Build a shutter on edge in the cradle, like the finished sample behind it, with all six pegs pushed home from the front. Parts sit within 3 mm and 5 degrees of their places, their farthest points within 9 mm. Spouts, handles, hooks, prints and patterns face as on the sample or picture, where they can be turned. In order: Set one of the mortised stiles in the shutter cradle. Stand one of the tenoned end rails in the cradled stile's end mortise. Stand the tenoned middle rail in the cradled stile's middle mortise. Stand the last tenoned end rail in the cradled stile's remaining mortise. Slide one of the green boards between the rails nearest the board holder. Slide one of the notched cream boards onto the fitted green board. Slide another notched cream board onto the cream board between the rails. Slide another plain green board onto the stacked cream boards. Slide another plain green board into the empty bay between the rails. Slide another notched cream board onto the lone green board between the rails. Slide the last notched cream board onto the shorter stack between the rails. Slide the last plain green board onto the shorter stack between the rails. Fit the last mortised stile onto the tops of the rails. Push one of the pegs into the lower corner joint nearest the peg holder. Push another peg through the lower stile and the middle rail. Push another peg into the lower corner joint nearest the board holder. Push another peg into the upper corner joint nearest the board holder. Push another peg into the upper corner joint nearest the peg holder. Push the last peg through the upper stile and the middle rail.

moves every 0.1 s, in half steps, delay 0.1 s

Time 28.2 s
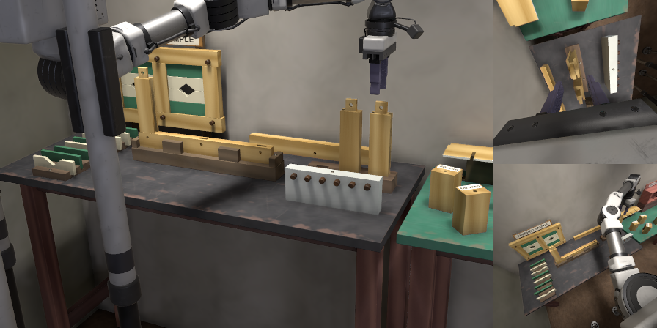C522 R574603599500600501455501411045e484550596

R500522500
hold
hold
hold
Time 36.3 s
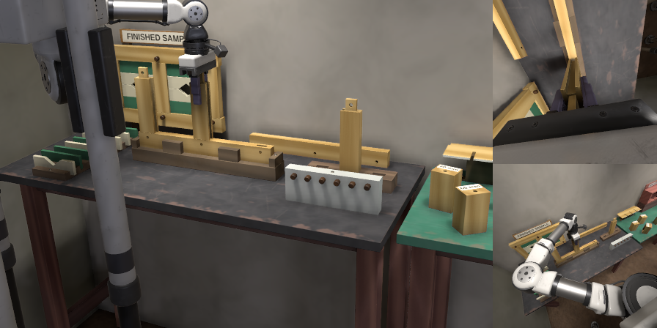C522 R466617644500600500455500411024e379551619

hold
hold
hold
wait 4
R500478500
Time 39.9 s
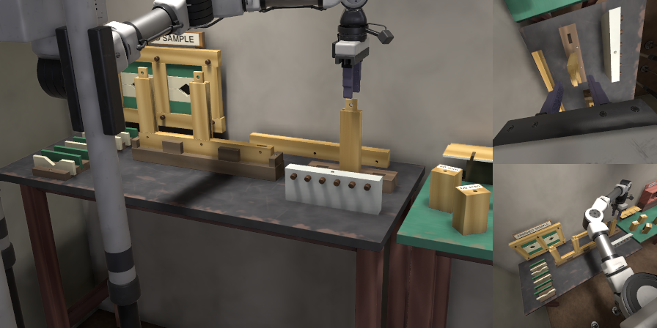C522 R559606606500600501455501411046e469549610

R498508501
hold
hold
hold
R498524501
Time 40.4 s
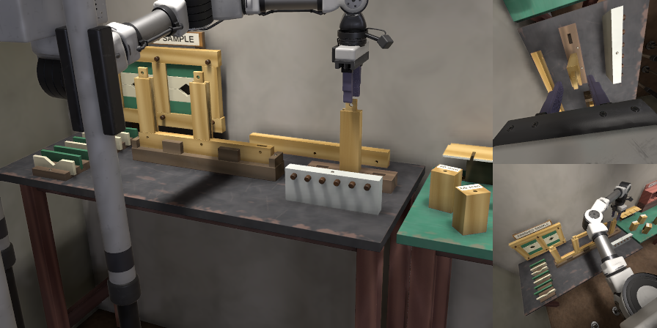C522 R559608606500600501455501411046e468550610

R498550501500498500500
R499574503
R501582502
R500574500
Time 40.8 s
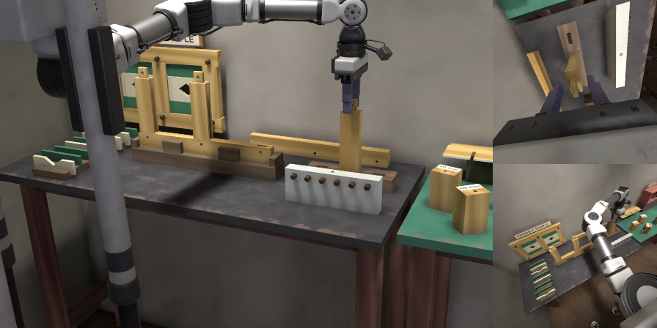C522 R558617607500600501455501411046e468554611

R500556500
R500530500
hold
hold
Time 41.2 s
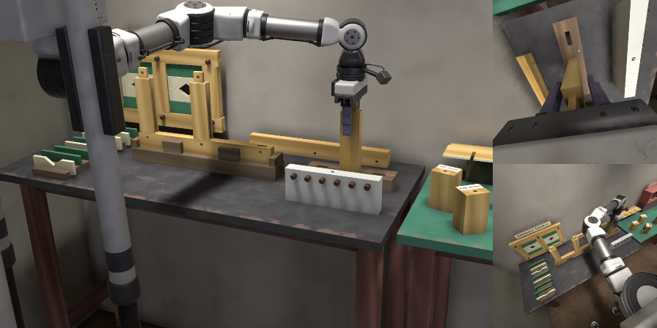C522 R558629607500600501455501411046e469560612

R500498500500500500460
R500498500500500500460
R500500500500500500460
hold
R500500500500500500460
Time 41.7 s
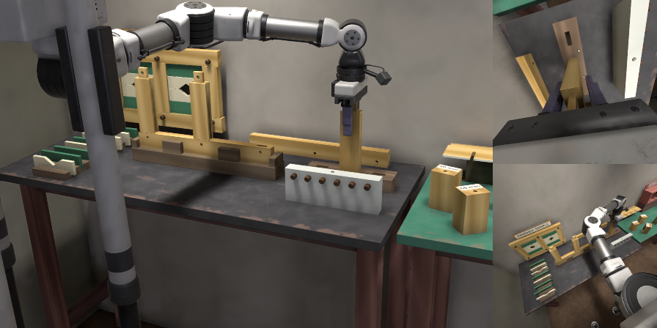C522 R558629607500600501455501411034e469560612

hold
hold
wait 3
R500478500
R498454501
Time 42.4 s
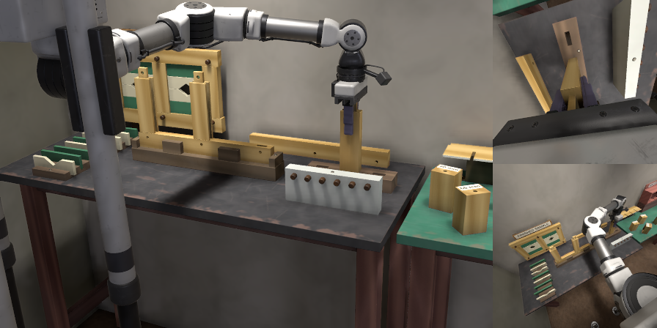C522 R558629607500600501455501411022e469560612

R494430502
R485422503
R461426509
R434438516
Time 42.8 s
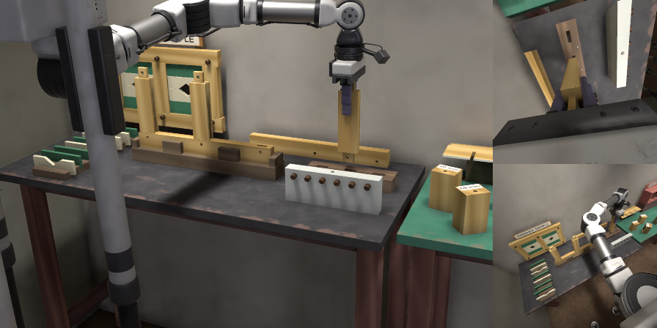C522 R556615607500600501455501411022e467554612

R414454525
R401464528
R397474529
R396478532
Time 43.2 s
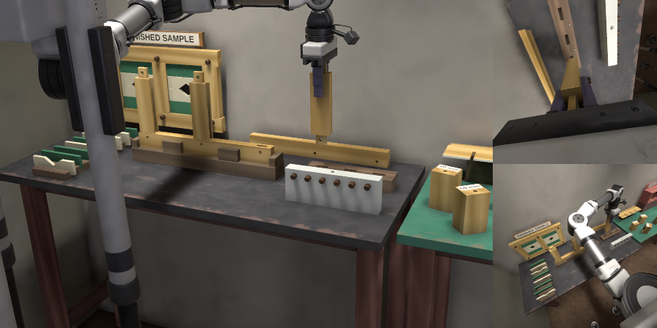C522 R538605613501600501455502411022e451547619

R396482534
R397484536
R401490535
R410498534
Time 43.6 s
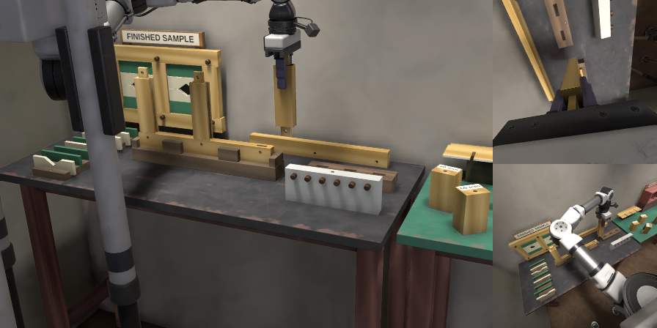C522 R517602620500600501455501411022e429543624

R432510528
R457522518
R481530508
R494532502
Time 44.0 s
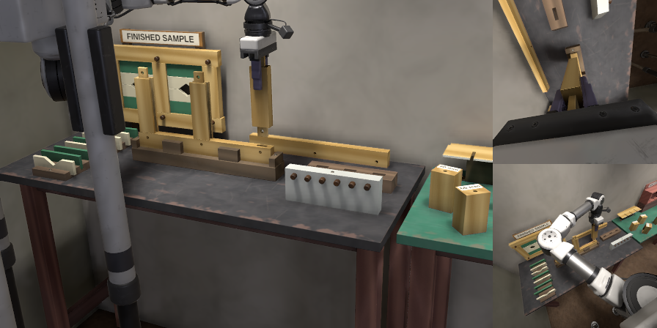C522 R505604625500600501455501411022e415544625

R500522500
hold
hold
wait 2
R500506500
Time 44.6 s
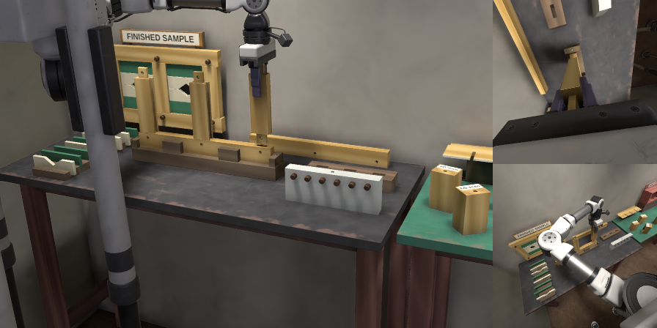C522 R505608625500600501455501411022e414546626

R501512502
R501518502498500501500
R500518500
R500512500
